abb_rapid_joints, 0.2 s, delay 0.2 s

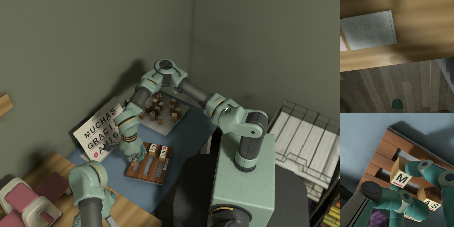R joints 103 30 -97 112 -112 103 -41, 436 -101 94, -1 0 -100, 0 -100 0, 29, tips 0 27 106, 18 9 147, -17 9 147. L joints 126 46 -100 111 -102 120 -67, 411 227 248, 0 0 -100, 0 -100 0, 142, tips 0 82 147, 71 -41 147, -71 -41 147. Torso joints 254. Base. Camera 119 580 1161, 16 -66 -73, -97 -23 0
T_ROB_R: MoveAbsJ [102.7,29.7,-96.9,112.3,-111.7,103.2,-40.7], vmax, fine, tool0;
T_ROB_R: g_MoveTo 28.6;
T_ROB_R: Set_thumb [0.0,27.1,105.8];
T_ROB_R: Set_index [18.0,9.4,146.9];
T_ROB_R: Set_middle [-17.2,9.1,147.1];
T_ROB_L: MoveAbsJ [126.3,46.5,-99.6,110.8,-101.9,120.0,-66.8], vmax, fine, tool0;
T_ROB_L: g_MoveTo 142.1;
T_ROB_L: Set_thumb [0.0,82.0,146.6];
T_ROB_L: Set_index [71.1,-41.0,146.5];
T_ROB_L: Set_middle [-71.1,-41.0,146.5];
Set_torso [254.4];
Set_base [0.0,0.0,0.0];

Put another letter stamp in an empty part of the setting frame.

T_ROB_R: MoveAbsJ [99.3,29.3,-98.4,112.5,-114.2,100.7,-39.0], vmax, fine, tool0;
T_ROB_R: g_MoveTo 13.9;
T_ROB_R: Set_thumb [0.0,27.0,105.5];
T_ROB_R: Set_index [7.2,8.3,143.2];
T_ROB_R: Set_middle [-7.1,8.3,144.1];
Set_base [0.0,0.1,0.0];
